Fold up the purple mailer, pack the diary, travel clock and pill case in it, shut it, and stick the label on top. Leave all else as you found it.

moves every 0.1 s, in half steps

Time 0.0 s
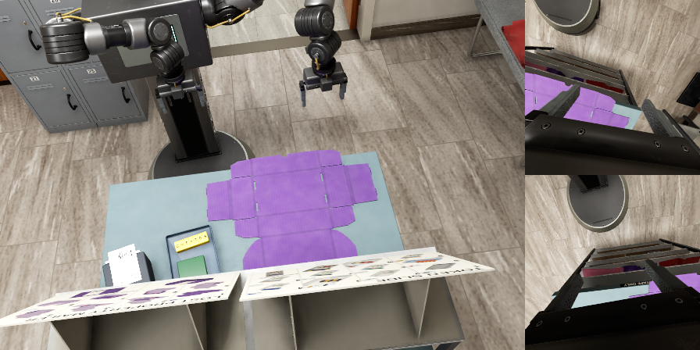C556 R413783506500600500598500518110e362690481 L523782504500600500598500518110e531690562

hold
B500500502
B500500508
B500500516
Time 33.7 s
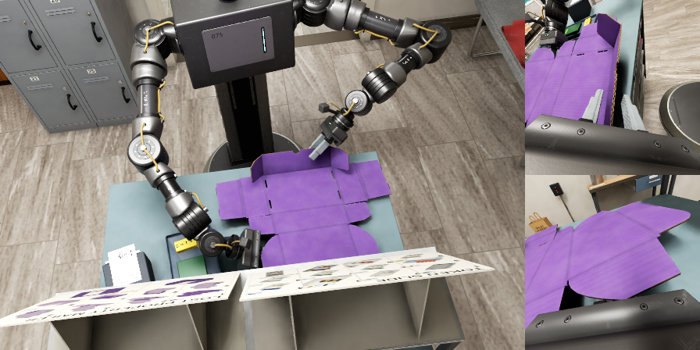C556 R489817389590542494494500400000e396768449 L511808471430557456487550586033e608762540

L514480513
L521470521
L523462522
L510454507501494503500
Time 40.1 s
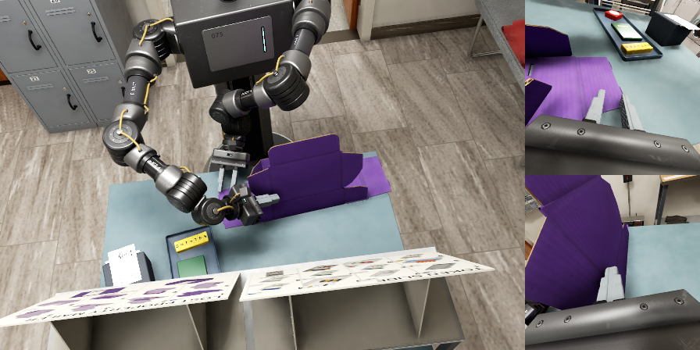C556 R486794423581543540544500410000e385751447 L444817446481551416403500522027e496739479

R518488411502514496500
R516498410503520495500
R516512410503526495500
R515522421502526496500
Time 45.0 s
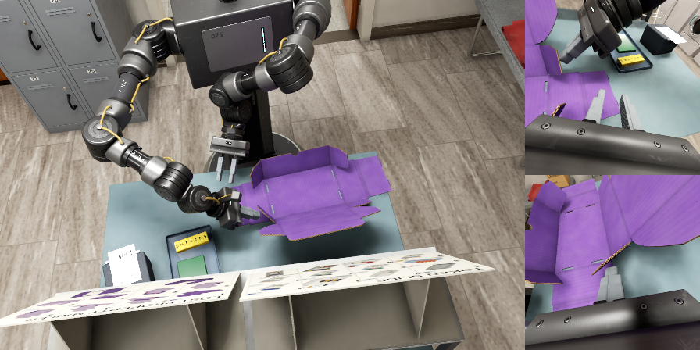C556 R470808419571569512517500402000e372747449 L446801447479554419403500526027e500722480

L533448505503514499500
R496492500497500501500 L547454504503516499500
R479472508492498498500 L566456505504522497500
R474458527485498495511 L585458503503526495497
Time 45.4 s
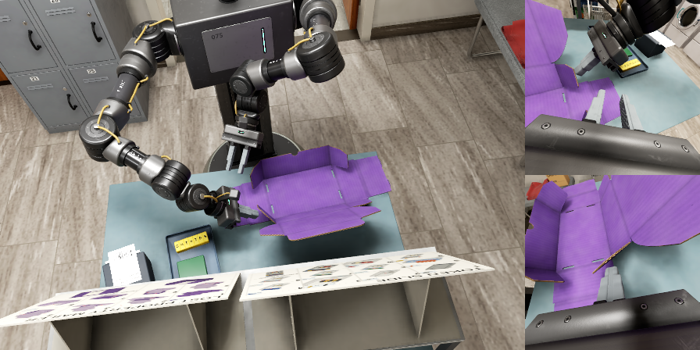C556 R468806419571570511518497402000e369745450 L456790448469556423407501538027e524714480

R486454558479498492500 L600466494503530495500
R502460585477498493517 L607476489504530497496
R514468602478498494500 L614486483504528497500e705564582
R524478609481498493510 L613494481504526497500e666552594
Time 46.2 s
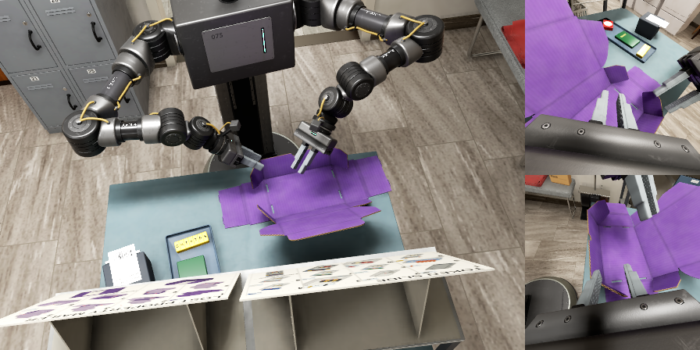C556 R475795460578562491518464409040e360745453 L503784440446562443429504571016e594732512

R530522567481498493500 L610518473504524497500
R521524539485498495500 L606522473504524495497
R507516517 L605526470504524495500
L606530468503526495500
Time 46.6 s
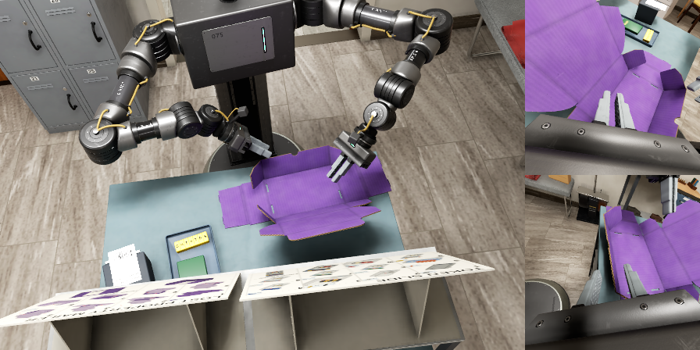C556 R480799470580558485518454413040e368752450 L527789434439565455443503582010e601735520

L604536468503526495500
L598544467504528495496
L592554464504534495500
L574566465505538494495
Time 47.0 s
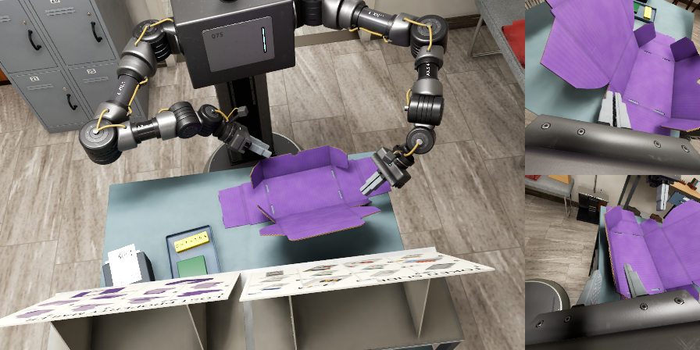C556 R480799470580558485518454413040e367752450 L549798427432568471463503593002e595736512

L540578466506542492500
L504578473504540491500e388540396
L470562484503530493500e421536438
L460544496502518496500e456528468
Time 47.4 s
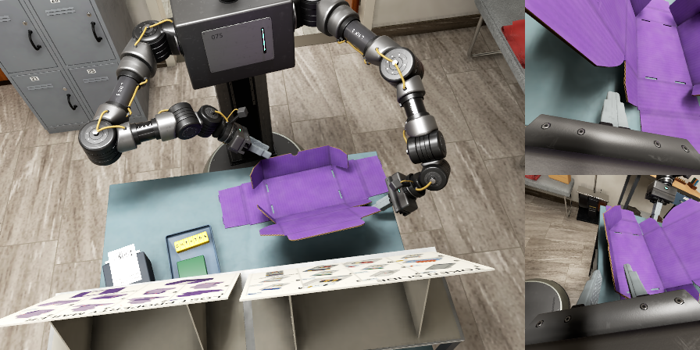C556 R479800469580558486518454413040e367752450 L552814421431572493491500600000e574743492

L475520501
hold
hold
hold
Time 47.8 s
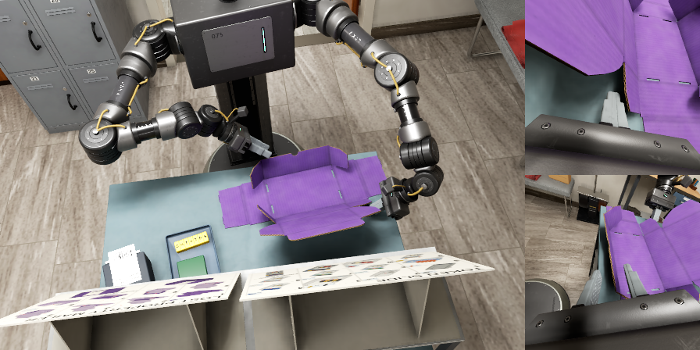C556 R480799470580558486518454413040e367752450 L549816421431572495493500600000e572744491

R500500500
hold
R501498503
R501498503
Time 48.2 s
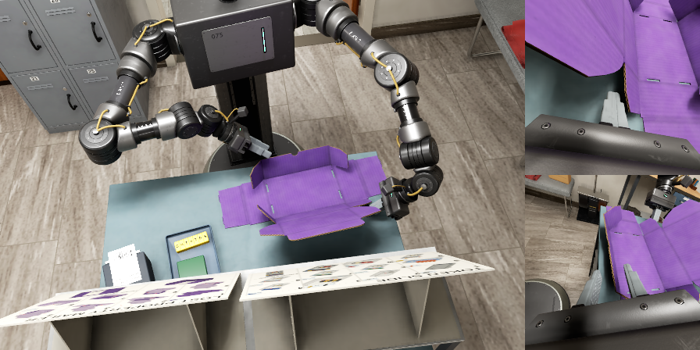C556 R480799470580558486518454413040e368751450 L549816421431572495493500600000e572744491

hold
hold
R510512498496500498500 L497502505
R520524496494500499496 L498502510
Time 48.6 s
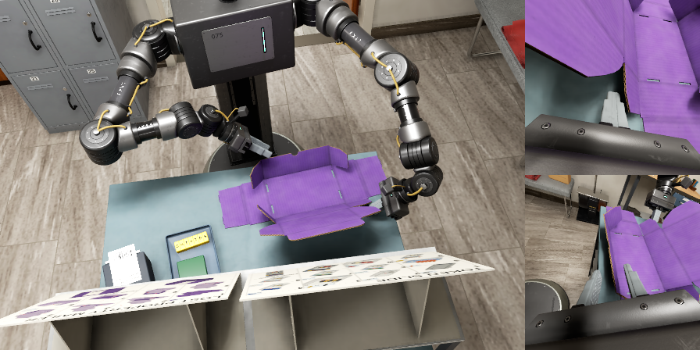C556 R481800470580558485518453414040e368753450 L549817422431572495493500600000e573744491

R523528493494500499500 L498504510
R526528492494500499500 L498504510
R524528491493500497500
R520526494495500497500
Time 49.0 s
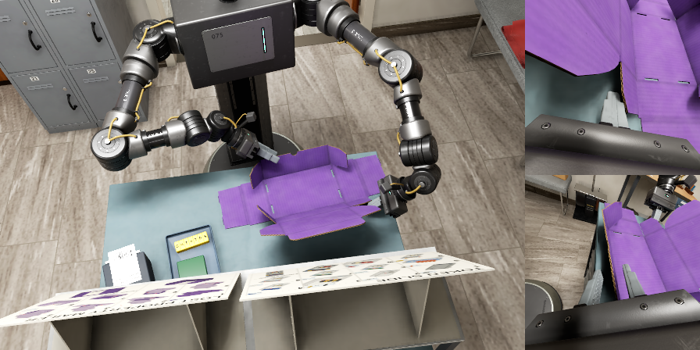C556 R486806468581556482518448416036e372762451 L548817423431572495493500600000e575743493

R512516497
R504504500498500499497
hold
R500500500500500500464
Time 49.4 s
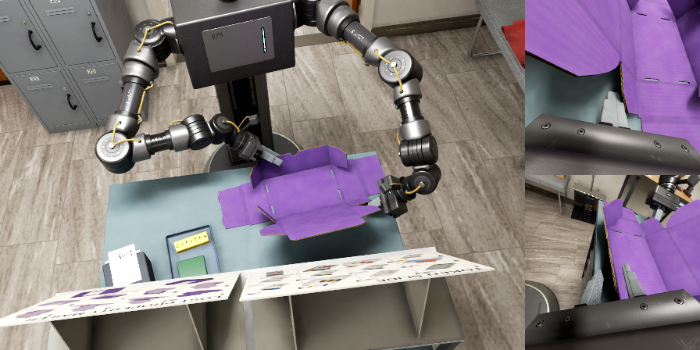C556 R488808468581555481517447417033e373765451 L548817423431572495493500600000e575743493

hold
hold
hold
L501496503
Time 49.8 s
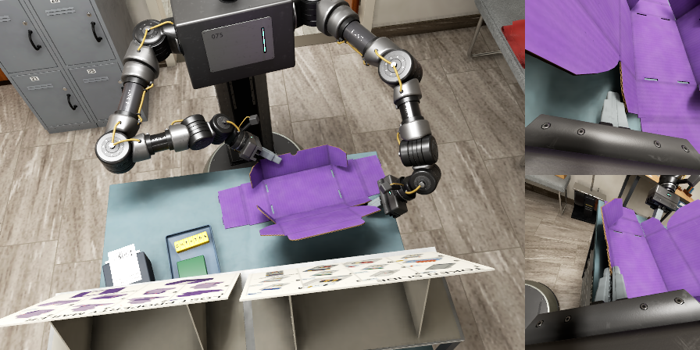C556 R488809468581556482517447417003e373765451 L548817423431572495493500600000e575743493

L506486516500498500500
L510474531500494500500
L505470540501488503500
L496468540500482504500
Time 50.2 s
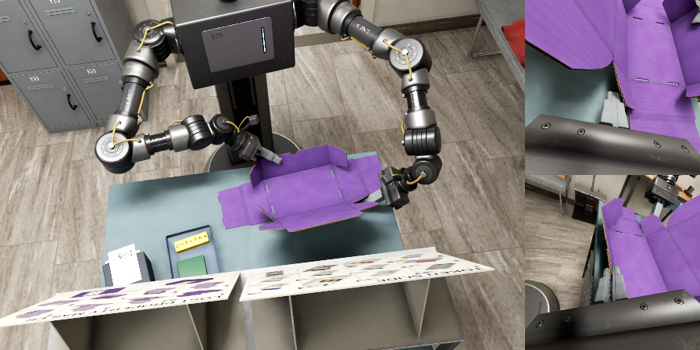C556 R488808468581556482518447417003e373765451 L549813429431572492488500599000e584738500

L486470538498480504500
L477472534498480504500
R498500499 L467474527500480504500
L459478520500478504500
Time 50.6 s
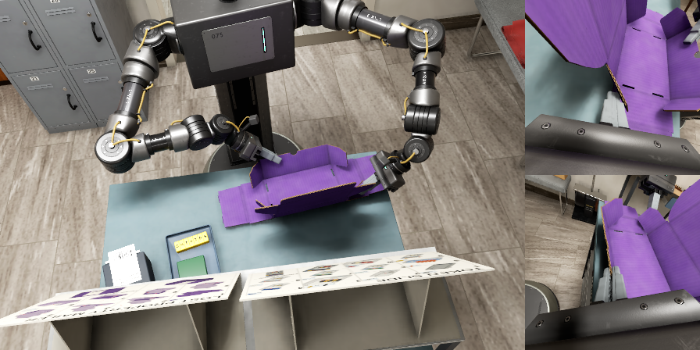C556 R488808468581555482517447417003e373765451 L545807436431570480473500596000e596737513

L454484513498478504500
L449488505498480504500
L449494496498482504500
L454500489498486504500
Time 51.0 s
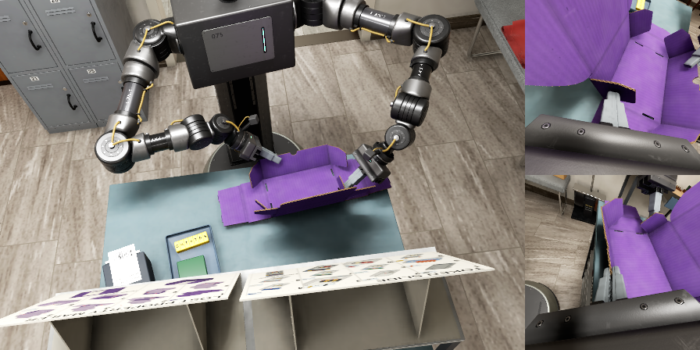C556 R487808468581555481517447417003e373765451 L534805437434568469458501591000e600739518

L472502493501492503500
L496502498502500501500
L532500502501512498500
L562502505502522496500
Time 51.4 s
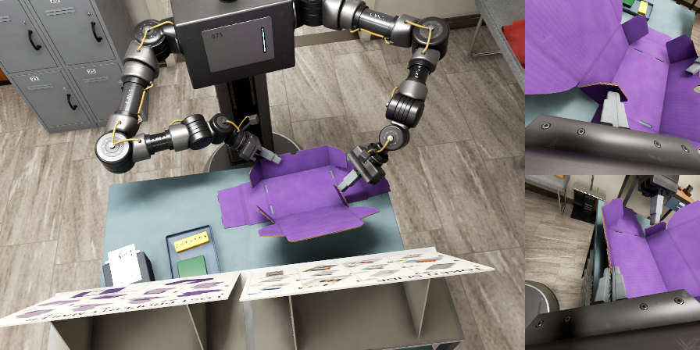C556 R487809468581556481517447417003e373765451 L534805436433568469458500591000e599739517

L572512492502528496500
L569520480502530496500
L564502486500520496500
L556480502
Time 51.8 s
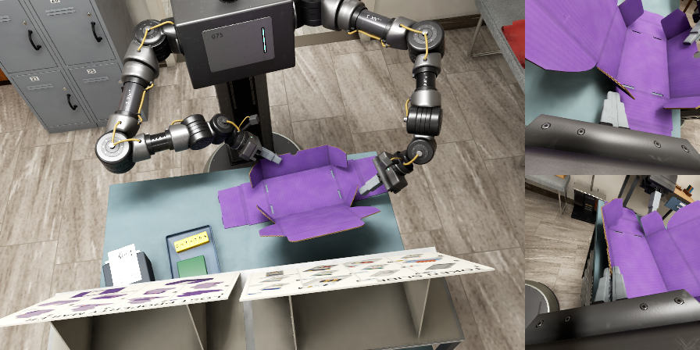C556 R488809468581556482517447417003e373765451 L549807434430570483476500597000e594736511

L552474520498502504500
L550482530498502513500
L552494545497502516500
L556506560496500518500
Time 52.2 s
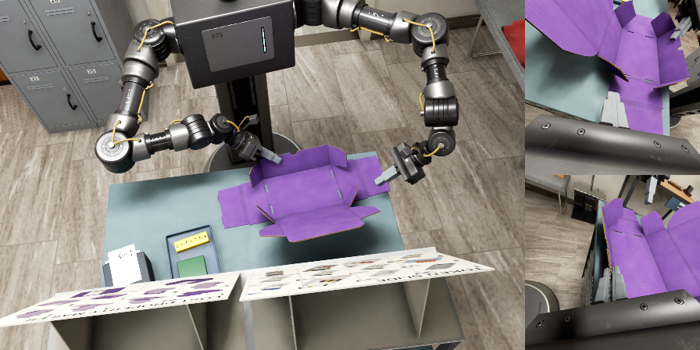C556 R488809468581556482517447417003e373765451 L560803441426564482477500597000e599736518

R500496500499500497500 L555518575495502520500
R497494501501500494500 L553528583497502521500
R497494501502500490500 L544536579496502522500
R496494498502500490500 L531544570496502522500
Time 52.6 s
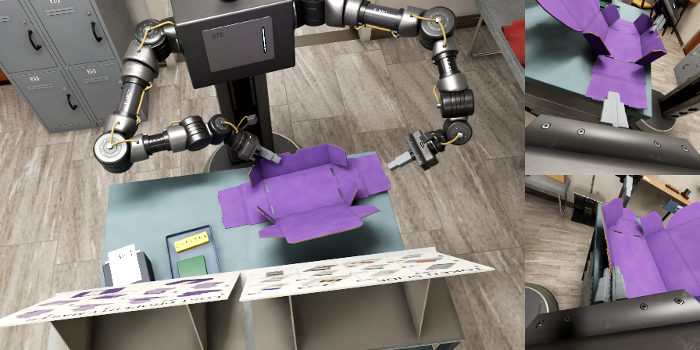C556 R487808468583553482516447417003e370768452 L572809457416551481478500598000e607743532

R496494498502500492500 L516548550496502518500
R496494498501500494500 L500546529497502516500
L474528508
L454510494
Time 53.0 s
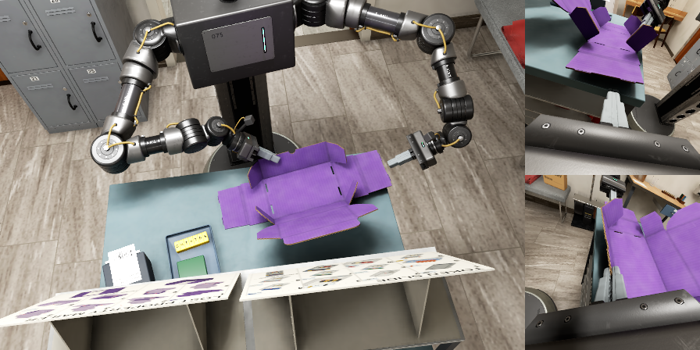C556 R487807467585550482514447416003e367770454 L572817464411541481479500598000e609752536

L446500488
R499500502501500498500 L449500491
L468498493
hold
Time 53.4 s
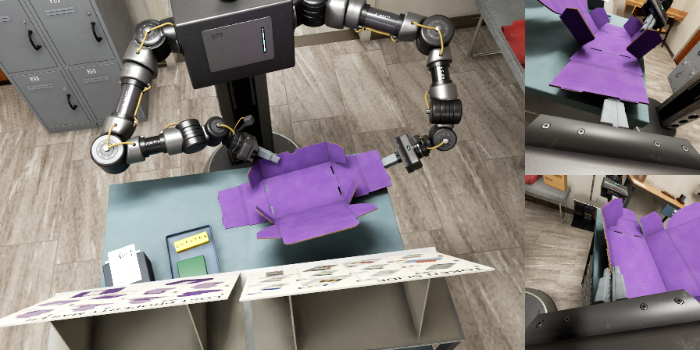C556 R487807468585549483514447416003e367771454 L562817462411541481479500598000e609753537

L500500500
hold
hold
hold
R502504501499500502500 L478500496
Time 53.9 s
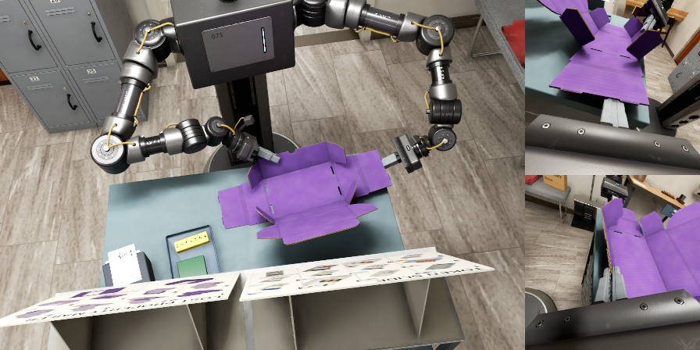C556 R487807468585550482514447416003e367770454 L561817462411541481479500598000e609753537

R502510501500500504500 L458500491
R503512499499500506500 L466500493
R503514499498500508500 L484496497
R503518499498500508500 L474484494
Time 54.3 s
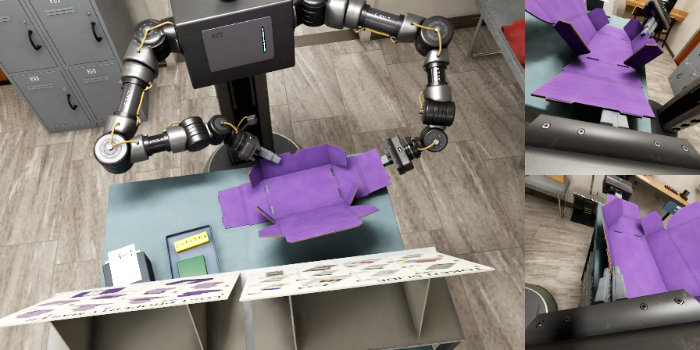C556 R487808468582554481516446417003e371768452 L555817461411541481479500598000e608754536

R503520499499500506500 L455472487
R501518498 L447472486
Re500500500 L451476488
L462474491501500498500
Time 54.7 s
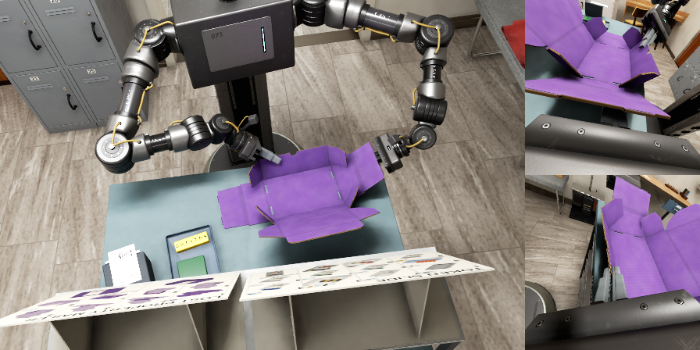C556 R487809468582554480516445418003e372767452 L545810459411541481479500598000e608753535

L470476493500500496500
L469480494502502492500
L468482493504502486500
L466486493505500485500
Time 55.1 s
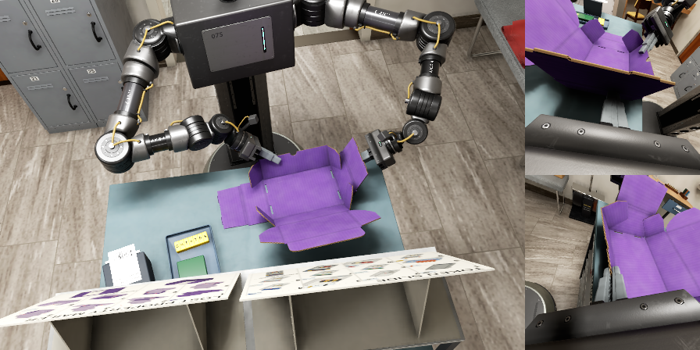C556 R487809468582554480516445418003e372767452 L539805458414548482479501598000e608749534

L464490492504500486500
L464496492504500486500
L465500490504500486500
L473502492503500488500
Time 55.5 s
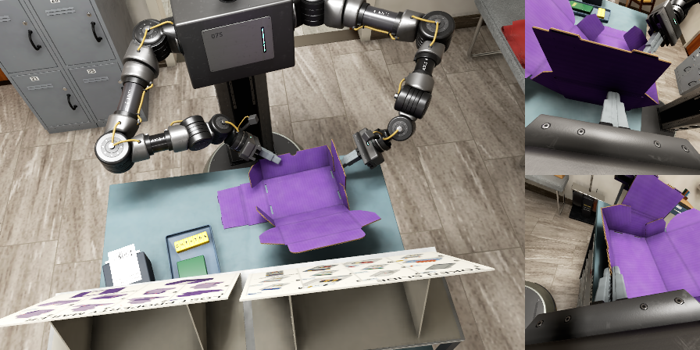C556 R487809468582554480516445418003e372767452 L531804456420557482479500598000e606745529

L479504492502502492500
L489504495
L501504498
L522504504498500508500
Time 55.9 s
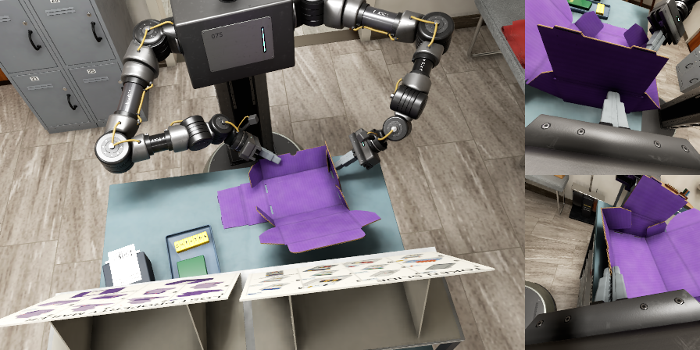C556 R487809468582554480516445418003e372767452 L530804456421559483480501598000e605744527

L545506508498500519500
L556514509496498522500
L552522507496500522500
L546532506496500518500
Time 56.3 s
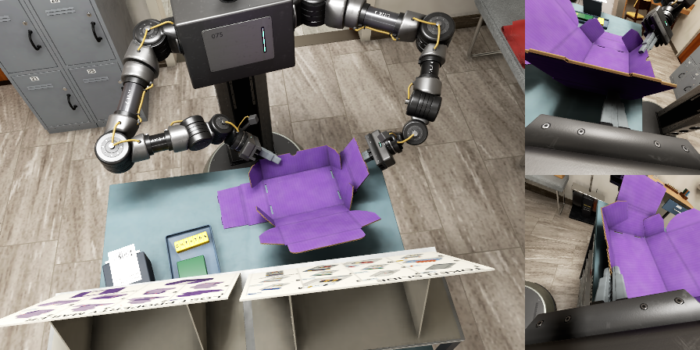C556 R487809468582554480516445418003e372767452 L541807458413545482480500598000e608750534

L540534508496500514500
R501506498 L541516515
R501498498 L544492523498498499500
R503496499 L551468537493498492500
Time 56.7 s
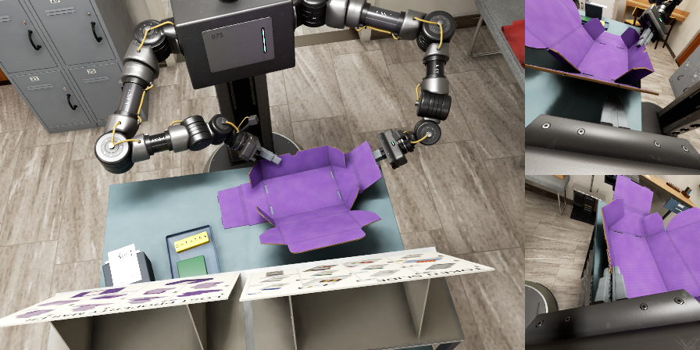C556 R487809468581555481517447417003e372765451 L550809462412542480479502598000e610752539

L550454553487498490510
R499498502 L539438563483498485500
L518428569479498483521
L484426566478496481500
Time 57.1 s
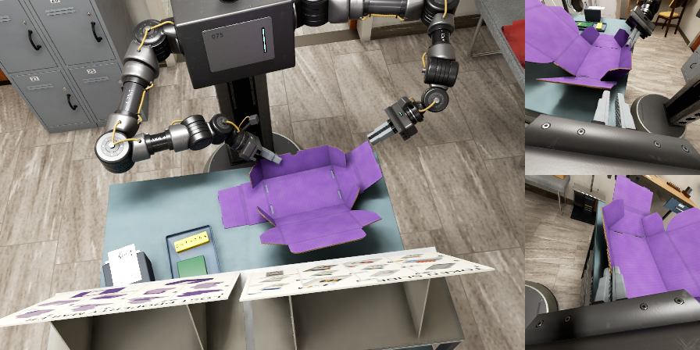C556 R488808468581555481517447417003e373765451 L557795476417548471478518596019e615744559

L455434558478496481519
L428446545478498481500
L410466530477498483509
L400492514477498483500e499490493
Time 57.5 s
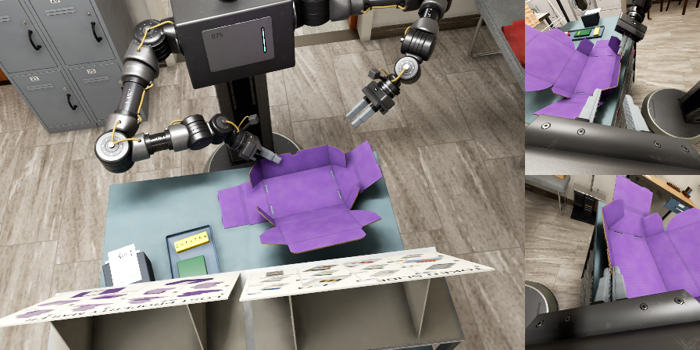C556 R488808468581555481517447417003e373765451 L540785485426554460479538590040e615743572

L398516500479498483500
L407538487483498485500
L422556478485496489500
L440560476488498492500
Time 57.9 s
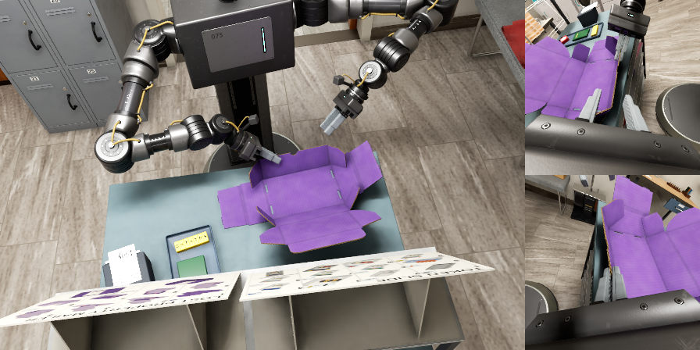C556 R487808468581555481517447417003e373765451 L521794482433556452482551584040e615742559

L458554480494500495503
L477532487
L494512495
L500502500
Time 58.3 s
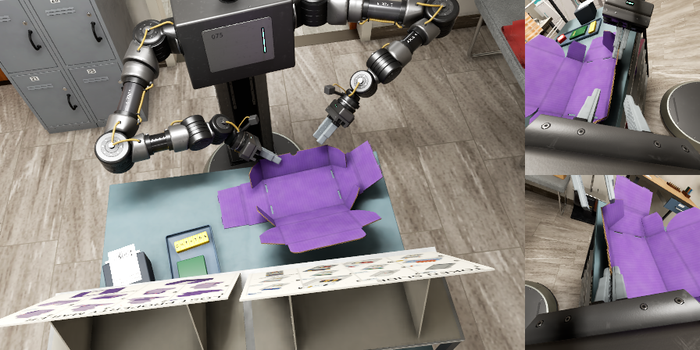C556 R488808468581555481517447417003e373765451 L518800479434556451483553583043e613746550

hold
hold
hold
L491512491500500500497
L482522482500500500494
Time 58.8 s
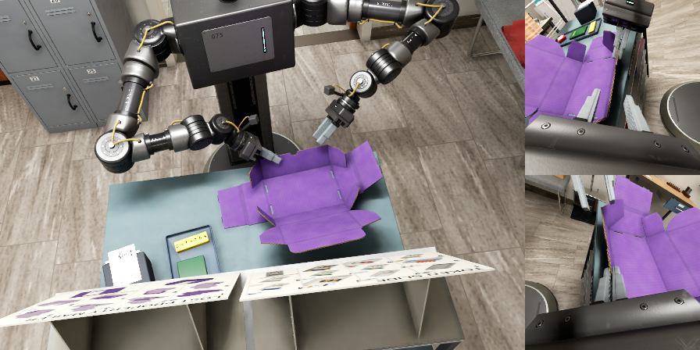C556 R488808468581555481517447417003e373765451 L517801479434556451483553583043e613746548

R500500500 L477526478
L480526477500498500497
L479526479e486512460
L482524482499500502466
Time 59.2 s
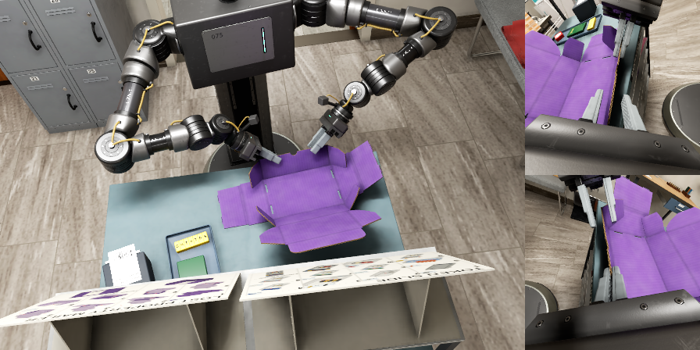C556 R488808468581555481517447417003e373765451 L512806474434556450482553583034e610750540

L488514488
hold
hold
R500500500502500501531
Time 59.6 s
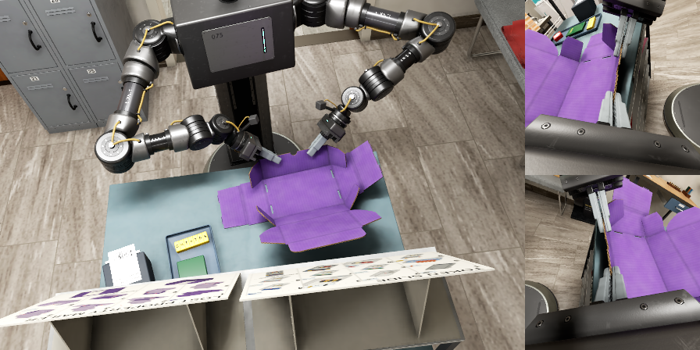C556 R488808468581555481517447417003e373765451 L510808473433555450482553583003e609751537

R500500500
hold
hold
hold
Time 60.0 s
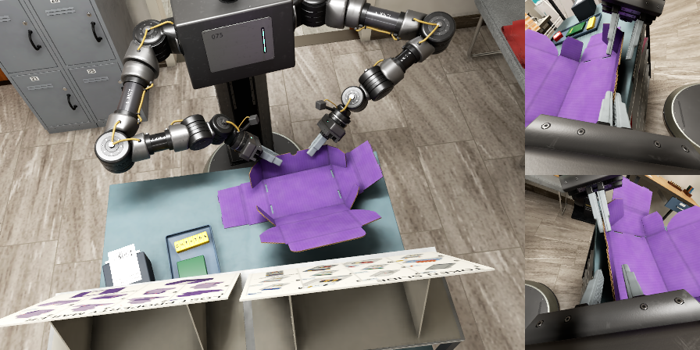C556 R488808468581556482517447417034e373764451 L510808473433556450482553583002e609751537

hold
R497498501
R491490505
R482480509
R473470514
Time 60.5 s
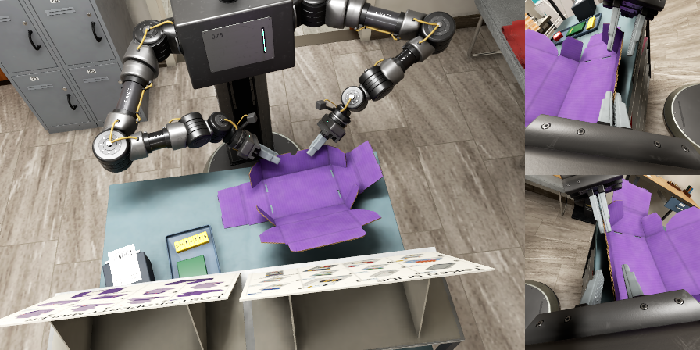C556 R486806469581556482517447417034e372762451 L511808473433556450482553583002e609751537

R467464513
R465458503505502498500
R461456488511502496494
R444460469519504493500
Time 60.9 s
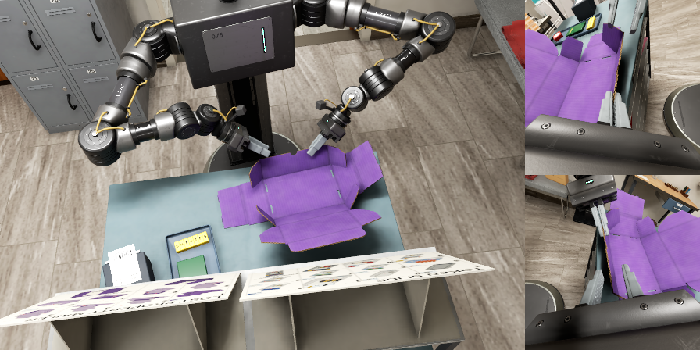C556 R478798469582555483516450415034e364753452 L511808473433556450482553583002e609751537

R425466453525504490487
R412480443525504490500
R407496436525504490493e386500572
R408512432525504490500e405502570
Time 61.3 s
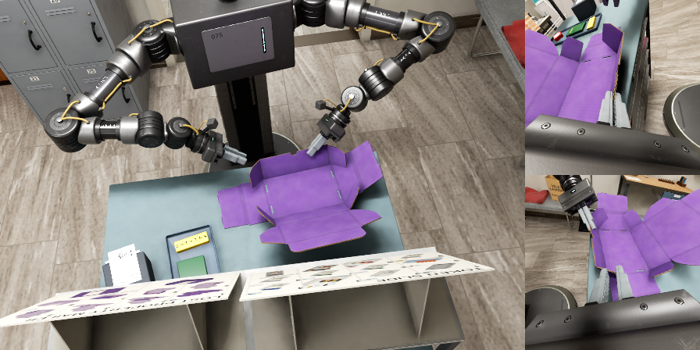C556 R460793457585551490509466406014e338751465 L510808473433556450482553583002e609751537

R413524432522504491495
R415540431524506491500 L502498501499500502500
R421550434525506490493 L502496501497500505500
R432564443525504490500 L504494500498500508500
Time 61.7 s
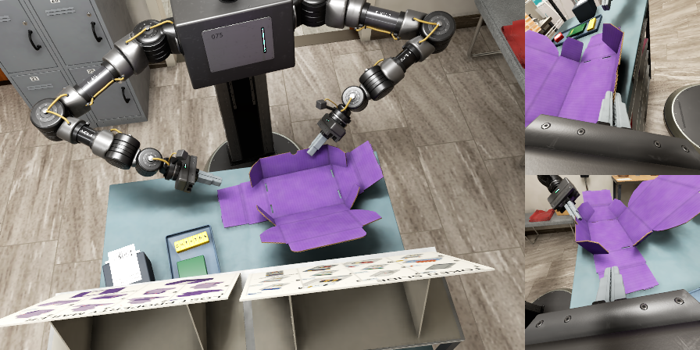C556 R441801442589546495504483401000e325755476 L511808473433554450482554582002e610751538

R445576452525504490500 L504494500498500510500
R470574470521504492500 L504494500498498508500
R493566486516504494500 L502496501499498506500
R522540500
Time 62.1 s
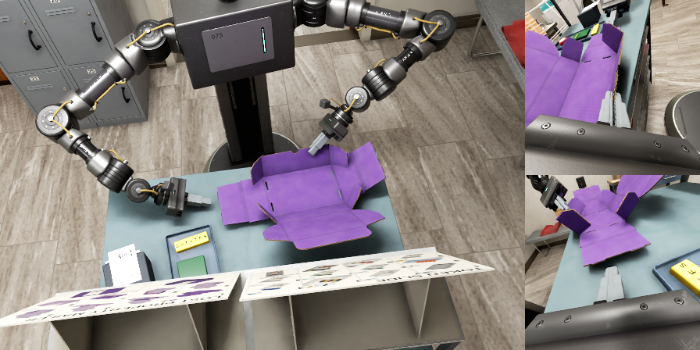C556 R433816435591541500501499400000e326762477 L511807473430550449478553582002e610753541

R544514510
R557502516
R560502513e530508474
R561502511 L503506499501500498500
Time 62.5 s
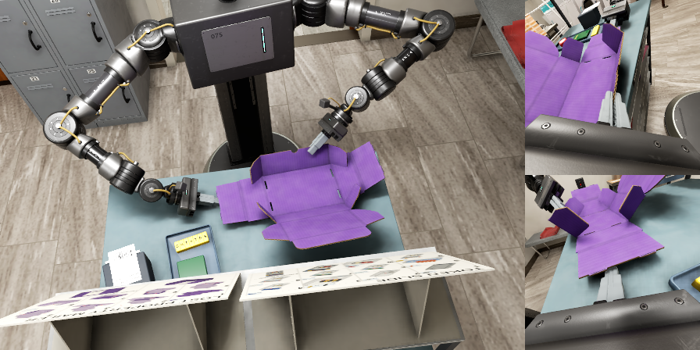C556 R443818437591541500500500400000e332765473 L511807473430550449478553582002e610753541

R555502511 L501512498501500494500
R537502506 L498514499501500494500
R516502503 L498514499503500495500
hold
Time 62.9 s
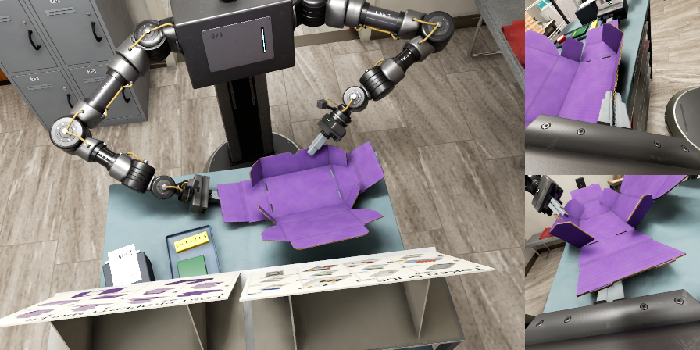C556 R451818439591541500500499400000e336767470 L511808473433553449481554582002e610753539

hold
hold
R527486504 L501514498503502499500
R549472508 L501518498504500495500
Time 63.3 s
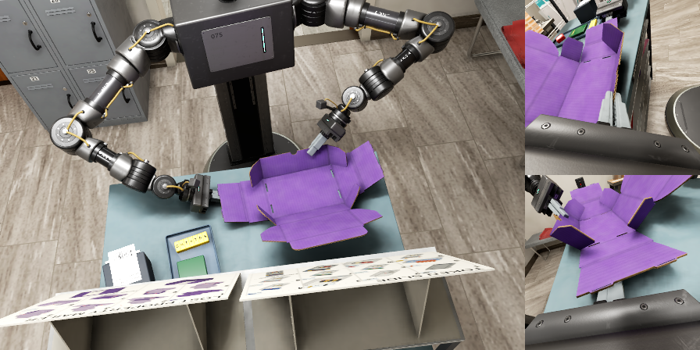C556 R453817440591541500500500400000e337767469 L510808473433554449482555582003e610752539

R554470508 L501518498
R548474507
R537474506501500503500 L502516496504502500500
R530472503501500507500
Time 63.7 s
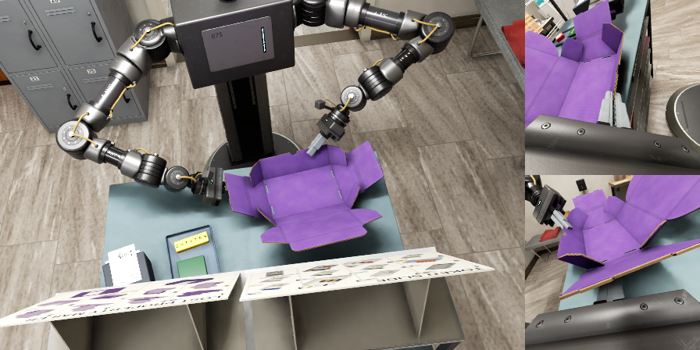C556 R463811442591542500500500400000e343766464 L510809473434555448482555581003e609752538

R528472502499500511500
R531476504500500513500
R538482505501500516500
R540488504501500516500
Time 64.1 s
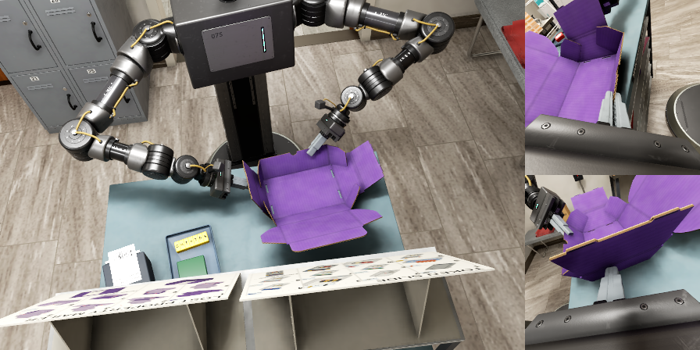C556 R469805443586550500500500400000e349760459 L510809473434555448482555582003e609752538

R542494505501500516500e552468469
R541498506499500515500e556468471 L501516498
R541504506499500517500
R539508505500500518500
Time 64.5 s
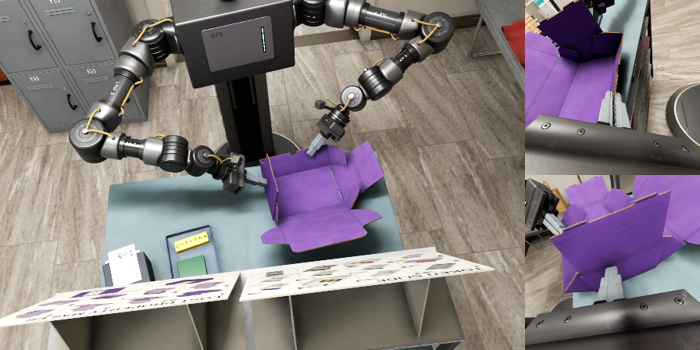C556 R477805445579561500500499400000e361753453 L510809473434555448482555581003e609752538

R533510505502500514500
R525512503502500510500
R515510501
R504506497501500498500
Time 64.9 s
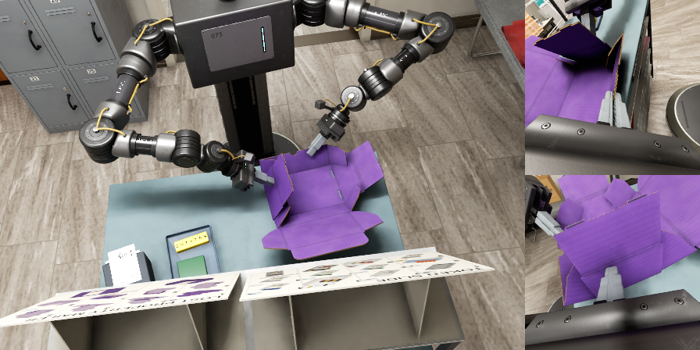C556 R482806446574567500500500400000e369750450 L510809473434554448482555581003e609753538

R481498493502500487500
R455492487500500478500
R439500484499500473500
R437512483502500472500
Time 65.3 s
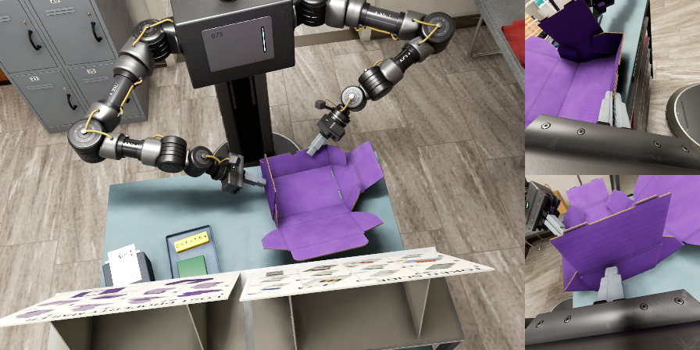C556 R474805444583556500500499400000e355756455 L510809473434554449482555581003e609752538

R442524486501500474500
R447528486500500476500
R452510488 L501508498
R453482491501498498500 L502504496
